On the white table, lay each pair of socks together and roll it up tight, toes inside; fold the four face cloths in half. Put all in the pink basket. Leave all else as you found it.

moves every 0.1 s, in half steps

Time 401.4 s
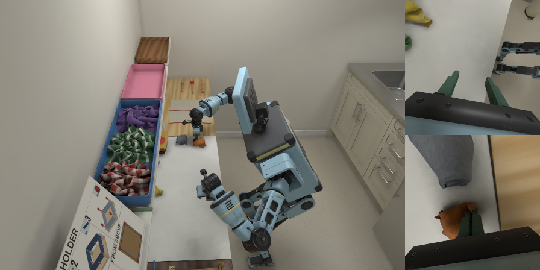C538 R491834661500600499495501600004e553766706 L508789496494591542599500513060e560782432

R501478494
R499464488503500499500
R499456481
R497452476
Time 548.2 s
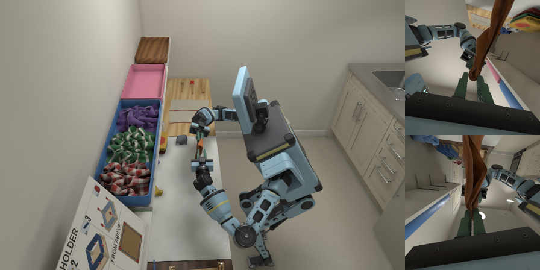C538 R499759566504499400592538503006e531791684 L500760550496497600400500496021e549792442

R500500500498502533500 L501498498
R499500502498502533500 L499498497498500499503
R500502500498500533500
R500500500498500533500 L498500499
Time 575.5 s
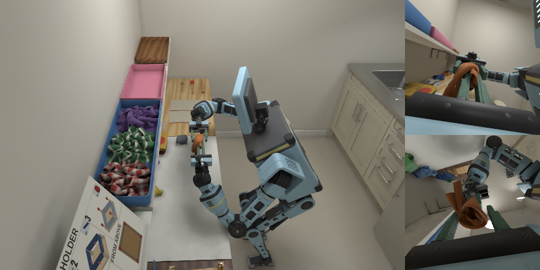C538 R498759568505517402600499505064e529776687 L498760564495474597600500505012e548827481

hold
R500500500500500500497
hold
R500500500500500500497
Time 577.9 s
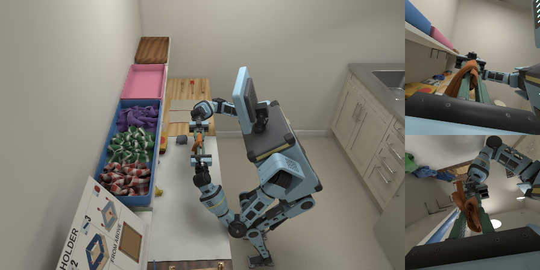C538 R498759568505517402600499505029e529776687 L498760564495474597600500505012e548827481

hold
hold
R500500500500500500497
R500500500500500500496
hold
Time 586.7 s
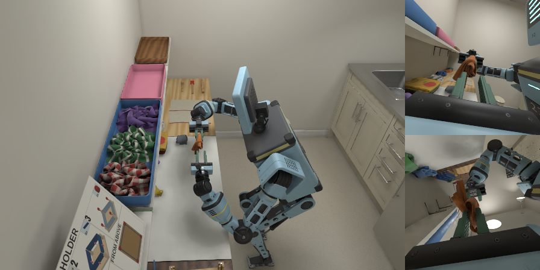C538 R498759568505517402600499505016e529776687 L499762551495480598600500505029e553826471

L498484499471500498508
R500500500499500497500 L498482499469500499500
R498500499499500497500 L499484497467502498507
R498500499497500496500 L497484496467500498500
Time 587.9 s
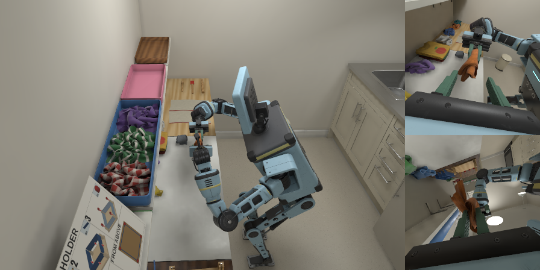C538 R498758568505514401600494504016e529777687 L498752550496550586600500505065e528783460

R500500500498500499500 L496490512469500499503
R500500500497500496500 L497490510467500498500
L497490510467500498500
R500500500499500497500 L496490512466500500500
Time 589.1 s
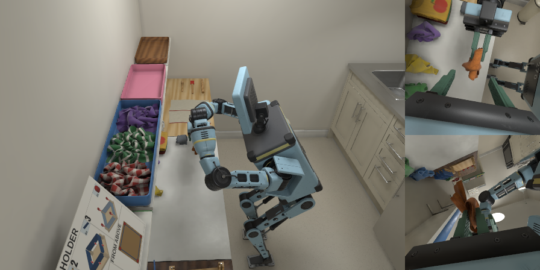C538 R498758568505511401599489504016e530778687 L496746558499595531600500504076e519738482

R500500500497500496500 L497508519469500499500e509444546
L498512517469498499500e508450552
R500500500499500497500 L497516514469500499500e511454551
R500500500499500497500 L498524512475500500500e511464538
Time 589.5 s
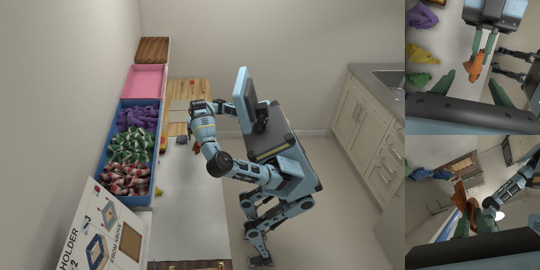C538 R498758568505509401599487504016e530779687 L495749561500600507600499504076e521727492

R500500500499500497500 L497528510486500501500e507478520
R500500500499502497500 L499534506e501496503
R498500499497502496500 L501538503498500499500
L500542500
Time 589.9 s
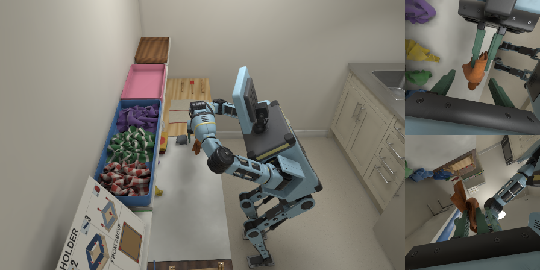C538 R498758568504508400599484503016e530779688 L495756563500600500600500504076e521725495

R500500500498500499500 L500542500
R500500500498500499500 L500534500
L500522500
L500510500
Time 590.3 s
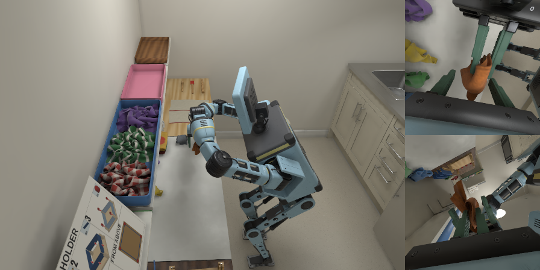C538 R498758568504507400599484503016e530780688 L495763563500600500600500504076e520729493

hold
hold
L502500501502500501497
L504500500
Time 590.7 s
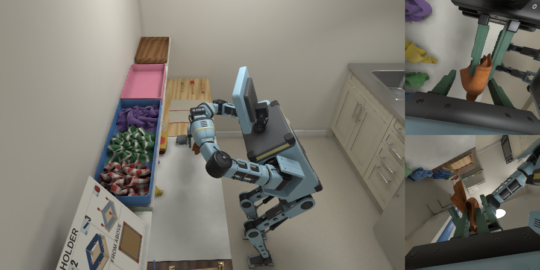C538 R498758568504507400599484503016e530780688 L495763563500600501600500504073e520729493

L504500500500500500497
L504500500
L504500502500500500497
L504500502
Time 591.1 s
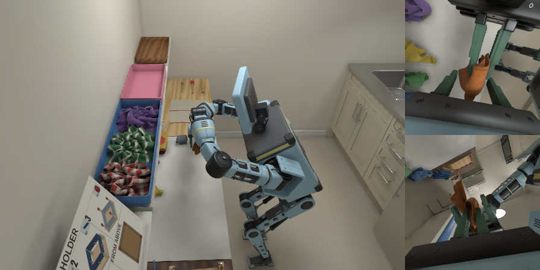C538 R498758568504507400599484503016e530780687 L496763563500600501600500505067e520729492

L502500501500500500497
hold
L500500500500500500497
hold
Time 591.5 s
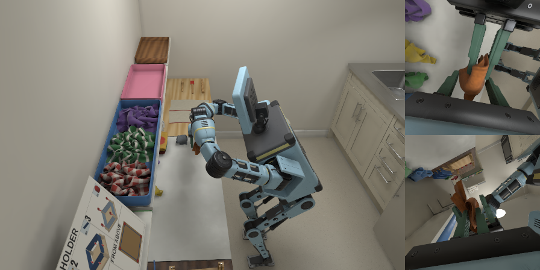C538 R498758568504507400599484503016e530780688 L496763563500600500600500505061e520729492

L500500500500500500497
hold
L500500500500500500497
hold
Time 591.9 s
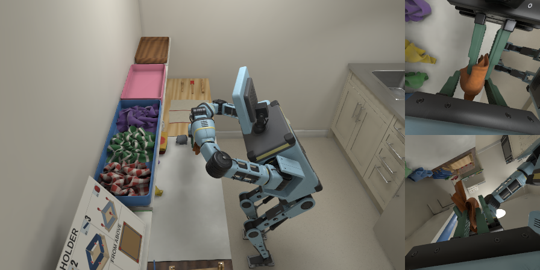C538 R498758568504507400599484503016e530780688 L496763563500600500600500505055e520729492

L500500500500500500497
hold
L500500500500500500497
hold
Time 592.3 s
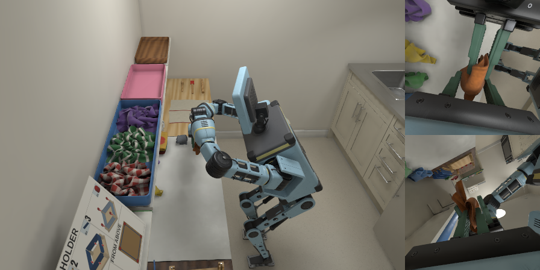C538 R498758568504507400599484503016e530780688 L496763563500600500600500505049e520729492

L500500500500500500497
hold
L500500500500500500497
hold
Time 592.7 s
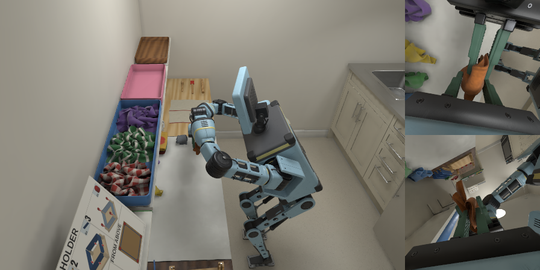C538 R498758568504507400599484503016e530780688 L496763563500600500600500505043e520729492

L500500500500500500497
hold
hold
L500500500500500500497
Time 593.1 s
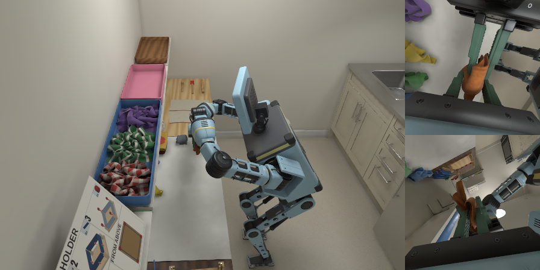C538 R498758568504507400599484503016e530780688 L496763563500600500600500505037e520729492

hold
L500500500500500500497
hold
hold
hold
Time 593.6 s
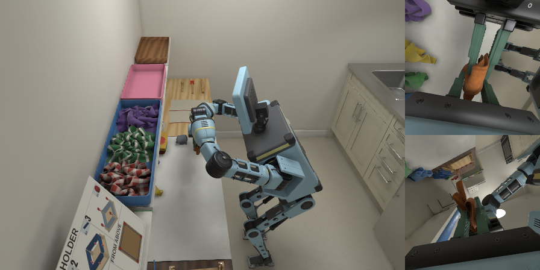C538 R498758568504507400599484503016e530780688 L496763563500600500600500505034e520729492

L500500500500500500497
L500500500500500500508
L500500500500500500497
hold
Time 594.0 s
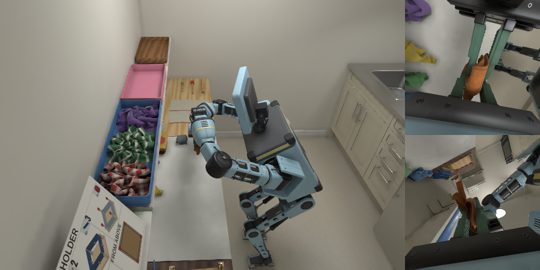C538 R498758568504507400599484503016e530780688 L496763563500600500600500505029e520729492

L500500500500500500497
hold
L500500500500500500497
hold
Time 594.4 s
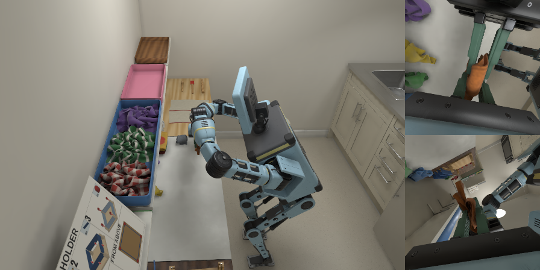C538 R498758568504507400599484503016e530780688 L497763563500600500600500504024e520729492

L500498500499500502497
hold
R503500499 L499500502500500500497
hold
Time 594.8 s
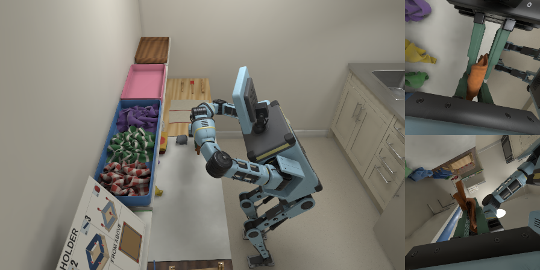C538 R498758568504507400599484503016e531779688 L497763563500600500600500504020e520729493

hold
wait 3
R501500498501498498512
hold
hold
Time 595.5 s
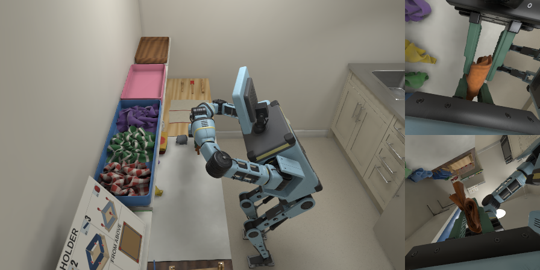C538 R498758568505507400599483503028e530779687 L496763563500600500600500504019e520729493

hold
R500500504
R502498510
R499498518
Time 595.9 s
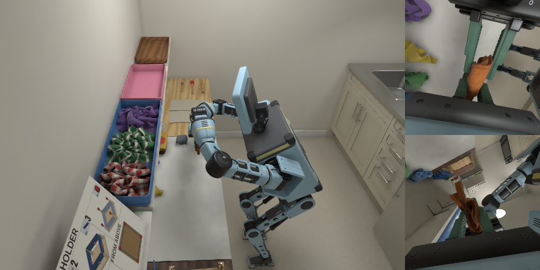C538 R498758569505507400598483504028e531779688 L496763563500600500600500504019e520729493

R498498524
R498500529
R500498530
R501498528
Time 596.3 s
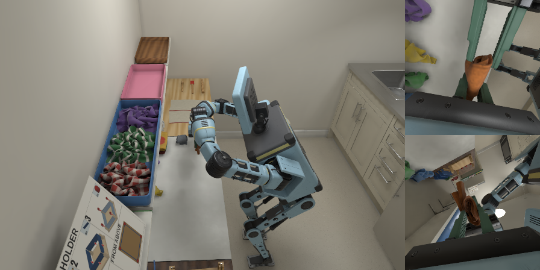C538 R497758574505507400598483504028e534780691 L496763563500600500600500504019e520729493

R501498528
R499498527
R498498529
R498498529
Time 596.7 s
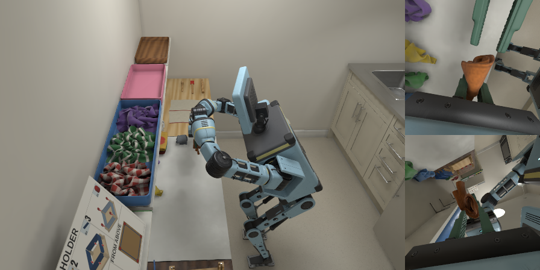C538 R497757581505507400598483504028e538780694 L496763563500600500600500505019e520729493

R498498529
R500498525
R499498518
R499498511
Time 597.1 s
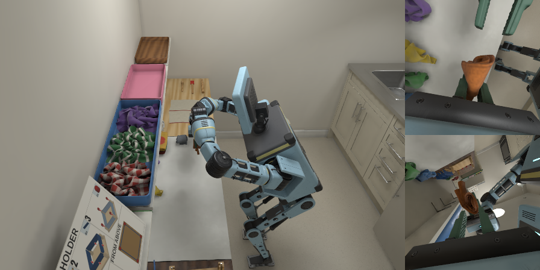C538 R497757586505507400598483504028e541780697 L496763563500600500600500504019e520729493

R500500504
hold
hold
hold
R499502502502498508500 L502502488
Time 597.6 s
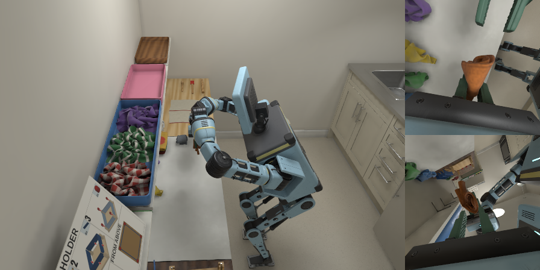C538 R497757586505507400598483504028e542780697 L496763563500600500600500505019e520729493

R498506504508498515504 L507504474
R500508504511496522500 L509506462
R500510504513494527506 L511506454e510502451
R499510506513494530500 L511506449e513504446
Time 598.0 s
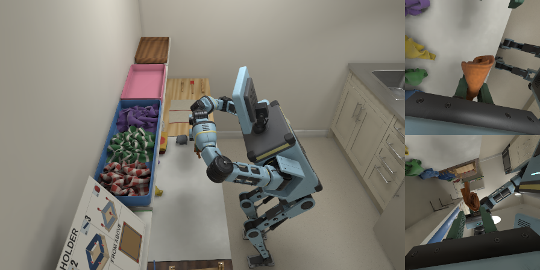C538 R497759587506515401600498506035e541779697 L498765556500600500600500504019e521730485

R498510508513494530500 L511506449e515504447
R498510508514494528500 L513508450
R498510508516494529505 L513508450
R497512505515494531500 L511508449
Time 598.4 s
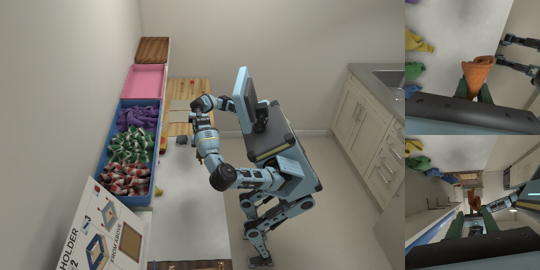C538 R496761589506527404597520511040e540777696 L501766545499600500600501505019e524732474

R496514503513494530503 L511506449
R495516497515490526500 L513508450
R495516493519486524500 L513508450
R494520486520484522500 L511508449
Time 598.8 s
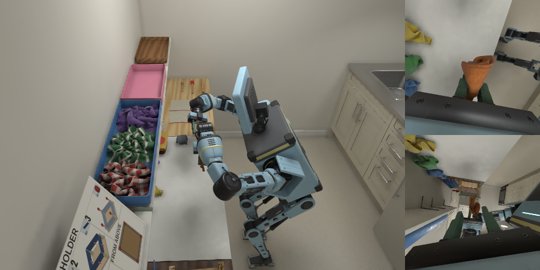C538 R495764589506539408590537522043e536776694 L504768534499600500600501505019e528735464

R492522485520484522505e469484477 L511508449
R494522486518484521500 L511508449
R494520486518484521500 L512510452501500498500e529506459
R492520485520482522500 L511514454e529510459
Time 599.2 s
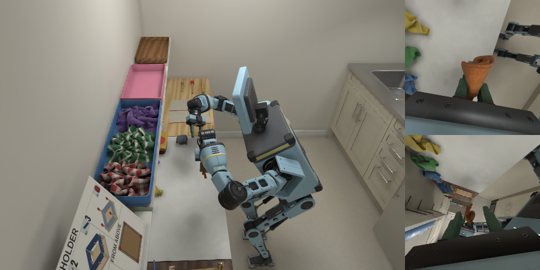C538 R494769586510553416579547538048e530773689 L506770523500600500600500505019e534737454

R491520484519482524505 L511516454
R491522484520484522500 L511520454499500497500
R492520485518486521503 L513524455
R491520486518484521500 L512524456499500497500
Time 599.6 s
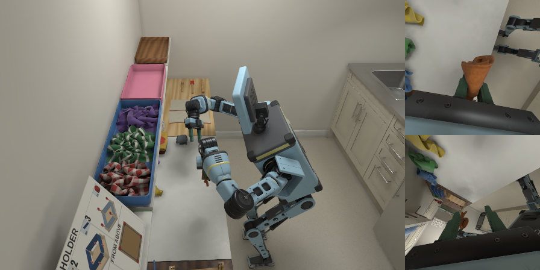C538 R492773582510566425565553555056e524771683 L509774513501600500600499505019e540742446

R491520486519484524500 L510524456500500496500
R491520484519484524500 L510526456
R491520484518484521504 L512526456
R491522484520484522500 L512524456499500497500
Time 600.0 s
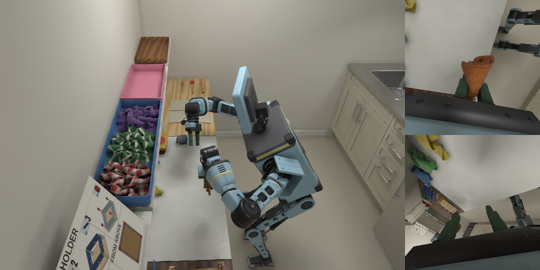C538 R490778579506577436548554569060e520768677 L511780503503600501600497505019e547747439

R489520483520484522500 L511524458
R489520478521486520500 L510526456499500497500
R490522476525488518500 L510524456502500496500e538512475
R489522474526488519500 L512524456
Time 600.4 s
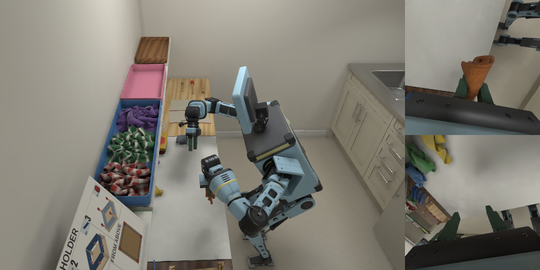C538 R488782574500587450531547582060e515765669 L514785494505600501600495505019e555751433

R487520473525488520500 L512524456499500497500
R489522474525488518500 L512526456
R489522474525488518500 L512526456499500497500
R487520473525488520500 L510524456
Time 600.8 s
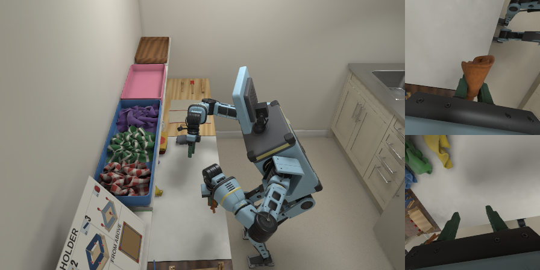C538 R485787568490594467517534592060e510760658 L516791484507600501600493505019e563754428

R487520473525488520500 L510524456499500497500
R487520473525488518500 L512526456
R487520473525488518500e490472447 L512526456501500498500
R487518473524488519500e492474448 L511526458502500496500
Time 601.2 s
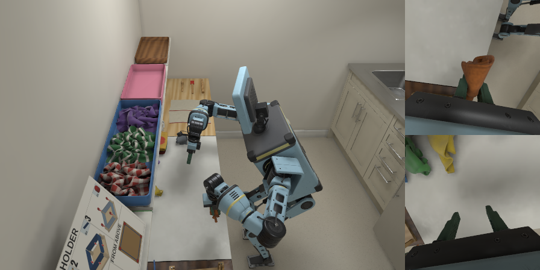C538 R483791562479596484504518598060e508755647 L519796475509600501600491505019e572757425

R487518473524488519500 L509530462
R486522472523490521500 L508536468500500496500
R482520470519492524505 L506538472498500495500
R480522469510496528500 L504542475498500495500
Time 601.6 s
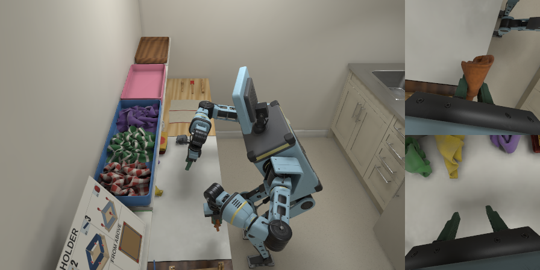C538 R479796556464593497495501600060e506752635 L521804467512599501599488505019e577760423

R479524468502500530508 L505546478500500496500
R477524467498500533500 L504546480500500496500
R478524465498500533500 L506546480500500496500
R483520473499500527500 L503536486500500496500
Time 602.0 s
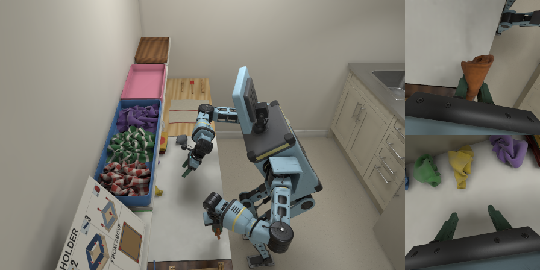C538 R474801549443582497495500600068e506754628 L522814463516599501599484505019e580762423

R489512483499500518500 L501524489
R493506492500500509500 L500512496
hold
hold
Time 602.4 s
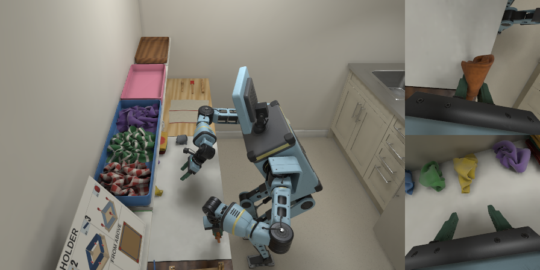C538 R473802546436577497495500600068e506755626 L522817461517599501598483505019e580763423

hold
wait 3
L498504499501500498500
L496508500
L493512501499500497500
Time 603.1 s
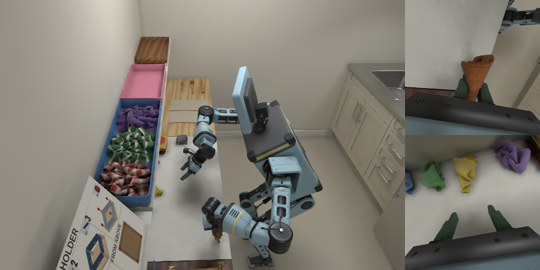C538 R473802546436577497495500600068e506755626 L521818461518598502598482505019e580763423

L491512500499500497500
L489514499500500496500
L489514499500500496500
L488512501500500496500
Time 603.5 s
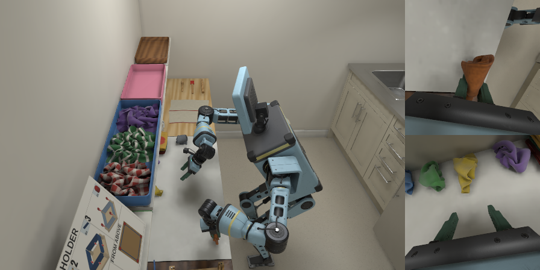C538 R473802546436577497495500600068e506755626 L519821461521598501598479505019e576764424

L488512501500500496500e482496504
Re501490498 L487510500498500495500
L487508500498500495500
L487510500500500496500
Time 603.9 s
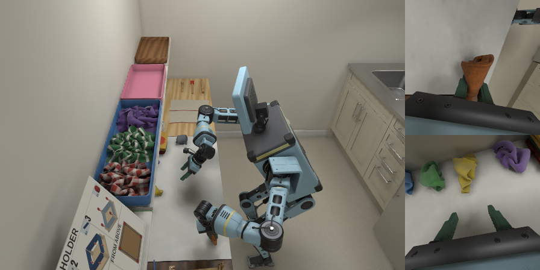C538 R473802546436577497495499600068e506754626 L516823461525597501597475505019e572764425

L487510500500502496500
L485510499501500494500
L485510499501500494500
L485508499500500496500
